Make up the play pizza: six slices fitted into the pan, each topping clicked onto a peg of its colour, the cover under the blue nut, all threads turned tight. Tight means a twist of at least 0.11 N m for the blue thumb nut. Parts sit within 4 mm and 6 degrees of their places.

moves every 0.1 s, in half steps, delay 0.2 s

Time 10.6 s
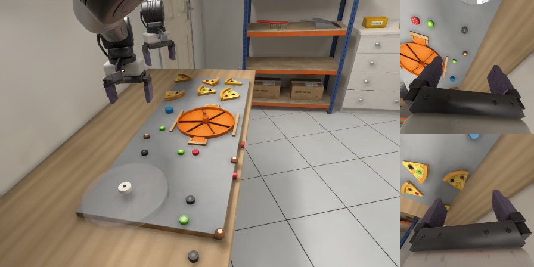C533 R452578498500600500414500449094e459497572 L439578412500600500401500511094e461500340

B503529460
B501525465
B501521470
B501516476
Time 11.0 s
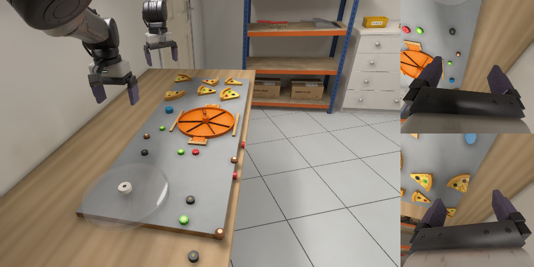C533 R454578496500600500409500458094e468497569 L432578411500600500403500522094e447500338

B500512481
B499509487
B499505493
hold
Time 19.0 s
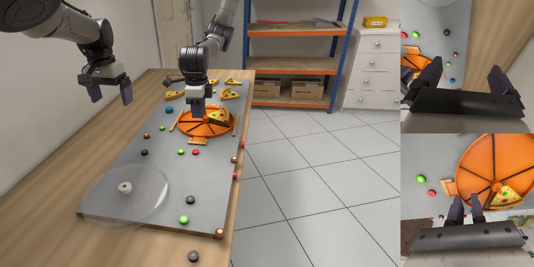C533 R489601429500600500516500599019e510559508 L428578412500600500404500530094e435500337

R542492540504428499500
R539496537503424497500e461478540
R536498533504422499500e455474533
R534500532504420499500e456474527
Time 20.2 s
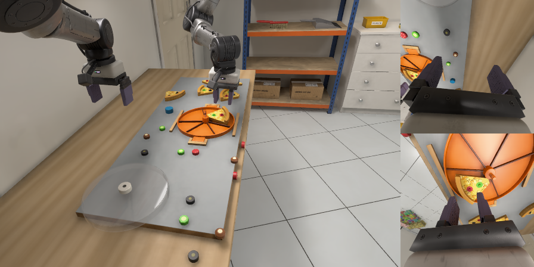C533 R511603449494600505401493513039e488546523 L428578412500600500404500530094e435500337

R502520501500494500500
hold
hold
hold
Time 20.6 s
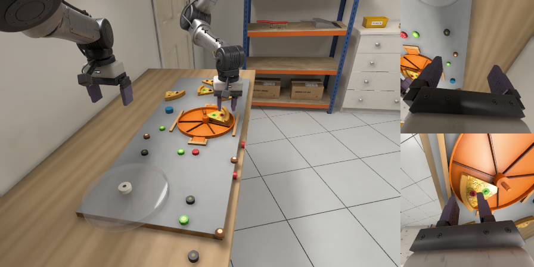C533 R512609450492600504400492497039e488545523 L428578412500600500404500530094e435500337

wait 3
R498510509492494502500
R496522516485488506500e515500539
R494532516487490506500e530508539
R496534507e526512520
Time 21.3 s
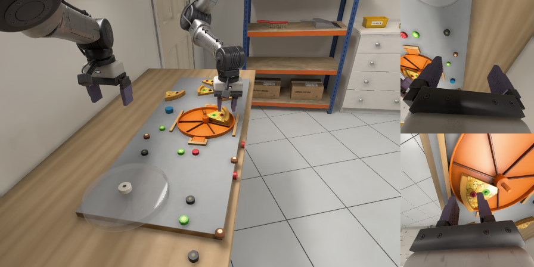C533 R512610450492600502400492496039e488545524 L428578412500600500404500530094e435500337

R496522501
R498508499
hold
R500504500500500500480
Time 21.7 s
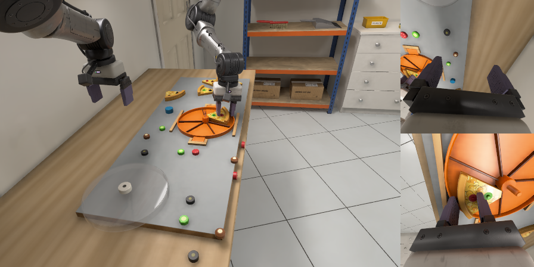C533 R511616452489599496401489492038e493547529 L428578412500600500404500530094e435500337

hold
hold
hold
hold
hold
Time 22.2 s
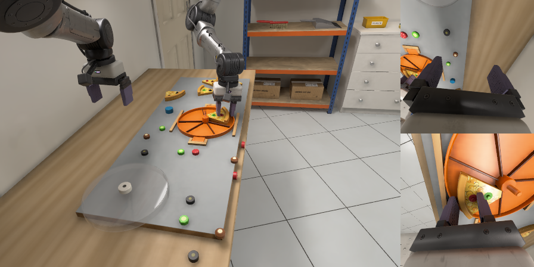C533 R511616452488599496401488492035e493547529 L428578412500600500404500530094e435500337

R500504500
hold
hold
R500486500
R500464500501496498500
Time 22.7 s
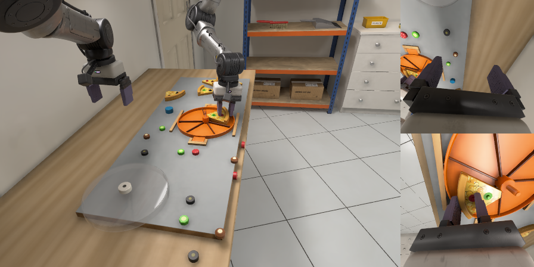C533 R511616452489599496401488492030e493547529 L428578412500600500404500530094e435500337

R495438505501482498500
R489428511501462498500
R480450524505440495500
R472478533507422494500e450446520
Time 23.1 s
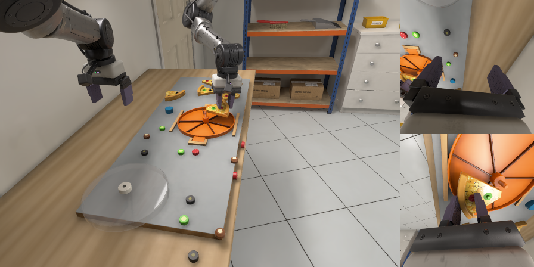C533 R511606453490599495402490483030e489544530 L428578412500600500404500530094e435500337

R468496536507414494500e471458529
R473502537507414494500e488472532
R474516532507416496500e499486525
R476530527508424498500e507498519
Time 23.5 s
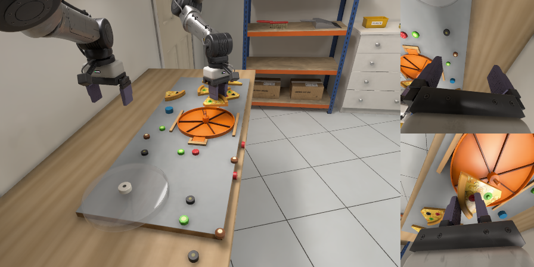C533 R505602460497600496427495432030e479534535 L428578412500600500404500530094e435500337

R486538516506452498500e510506506
R495538505502480499500e510510497
R500524500
hold
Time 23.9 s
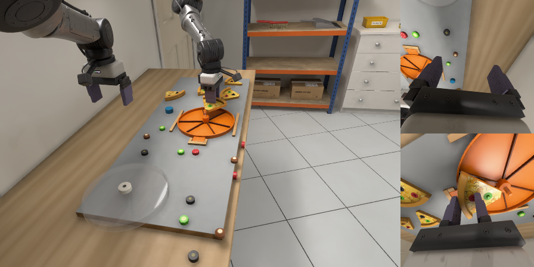C533 R501608465500600500463500407030e480532539 L428578412500600500404500530094e435500337

hold
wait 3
R500500500500498500500
hold
hold
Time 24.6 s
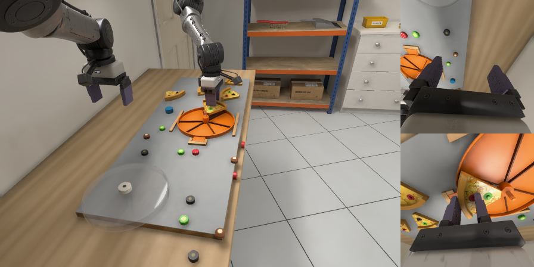C533 R501610465500600500464500407030e481533538 L428578412500600500404500530094e435500337

R498512501502496506500e517514501
R497524503505494509500e530526504
R501530504e527524501
R501526502501498502500
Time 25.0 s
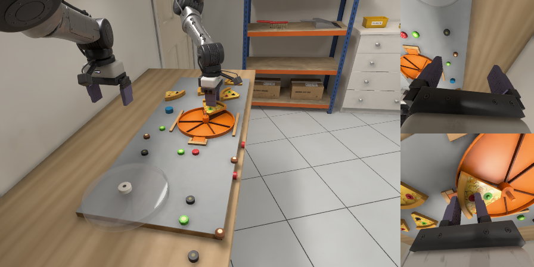C533 R500612465498600501467500406030e484536538 L428578412500600500404500530094e435500337

R498518501
hold
R500508500
hold
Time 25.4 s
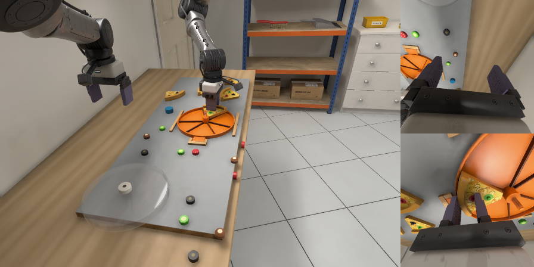C533 R501615465496600500468499405030e486537539 L428578413500600500404500530094e435500337

R500506500
R500496500
R500484500
R499474498
R500472500
R500482500
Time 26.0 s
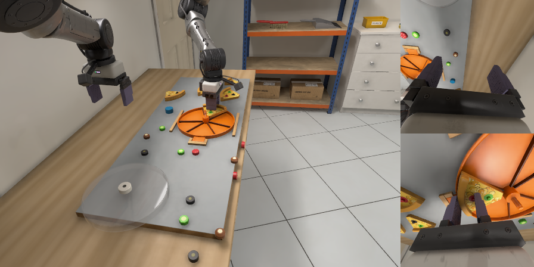C533 R501613465496600502468500405030e485537539 L428578412500600500404500530094e435500337

R500494500
hold
hold
hold
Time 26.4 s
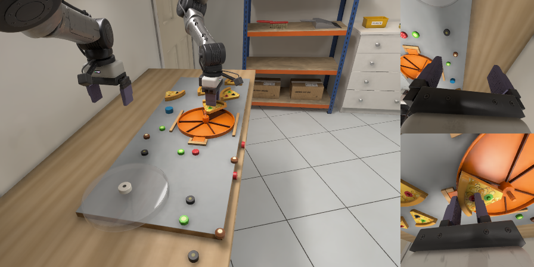C533 R500610465496600502468500405030e484536539 L428578412500600500404500530094e435500337

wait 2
R500504500507500517500
R500510500515500531500e526534474
R503516497519500538500e541548470
R504520499518500536500e538544466
R502524499511500524500e529528477
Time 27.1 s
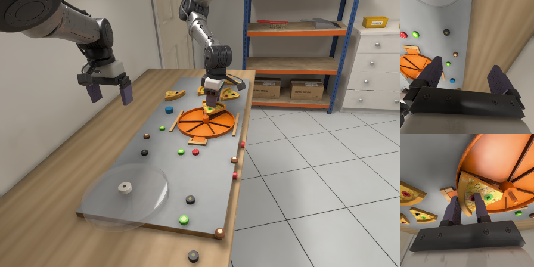C533 R500612465482598509468503405030e486539537 L428578412500600500404500530094e435500337

R500526500e523518492
R501528502e518514497
hold
hold
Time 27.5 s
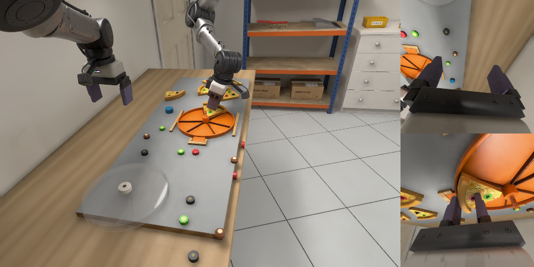C533 R501613465469594512468502405030e492545533 L428578413500600500404499530094e435500337

hold
R502514499
R502500499
R502490499
R501480502
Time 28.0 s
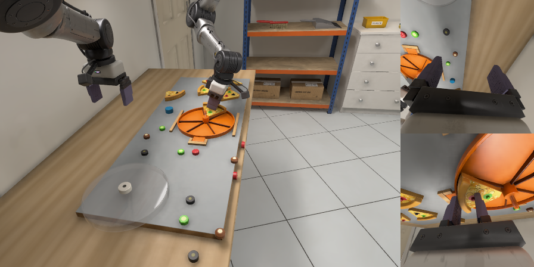C533 R501613465468594513467502406030e493545534 L428579412500600500404500530094e435500337

R499482502
hold
hold
hold
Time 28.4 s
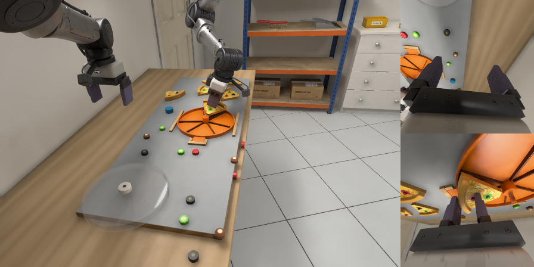C533 R501610466469594515467505406030e492545534 L428578412500600500404500530094e435500337

hold
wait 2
R501512498
R501524498500498500500
R501530498
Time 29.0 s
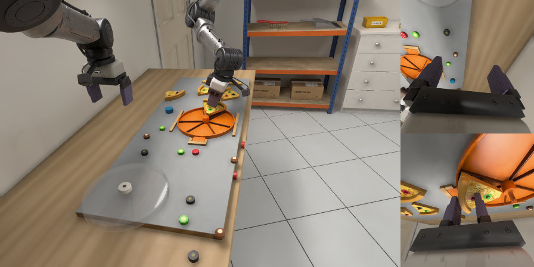C533 R501610465469594515467504406030e493545533 L428578412500600500404500530094e435500337

R502528499500498500500
R502528499
hold
hold
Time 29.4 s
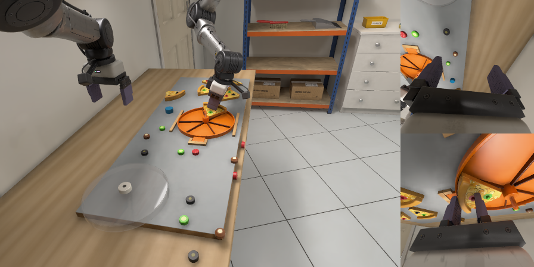C533 R501613465469594512468502405030e493545534 L428578413500600500404499530094e435500337

hold
R502512499
R502500499
R502490499
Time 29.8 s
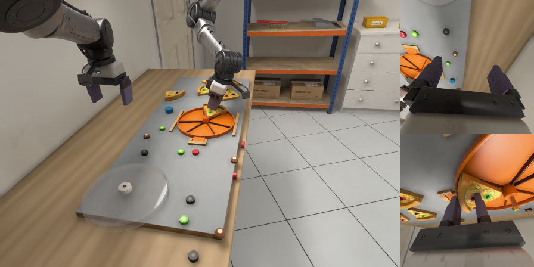C533 R501613465468594512469502405030e493545534 L428579413500600500405500530094e435500337

R502480501
R501482502
hold
hold
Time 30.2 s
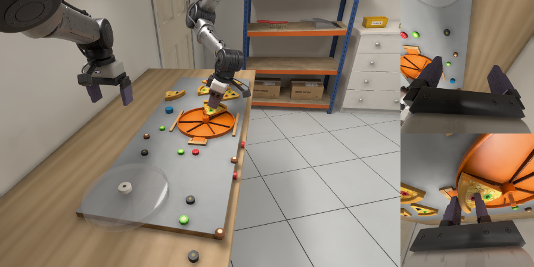C533 R501610465468594515469505405030e493545533 L428578412500600500404500530094e435500337

hold
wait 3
R498512499
R498522499
R498528499500498500500
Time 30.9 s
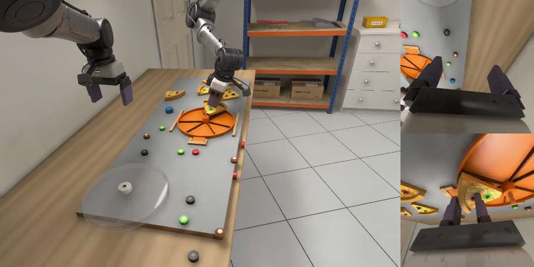C533 R501611465468594515469505405030e493545533 L428578412500600500404500530094e435500337

R500526500
R500524500
hold
hold
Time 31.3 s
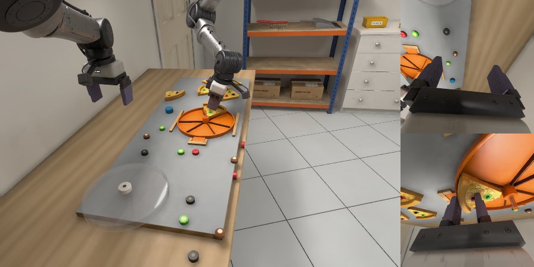C533 R501613465469594512470502405030e493545534 L428578413500600500404499530094e435500337

hold
R500510500
R502498499
R500486500
R500478500e489492497
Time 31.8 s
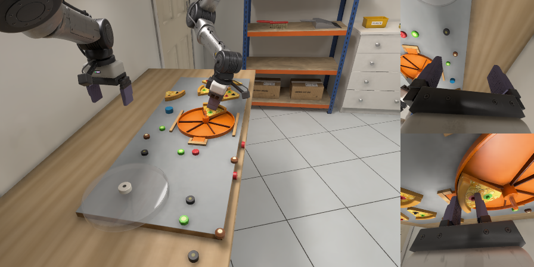C533 R501613465468594513470503405030e493545533 L428579412500600500404500530094e435500337

R499482502
hold
R502500499
hold
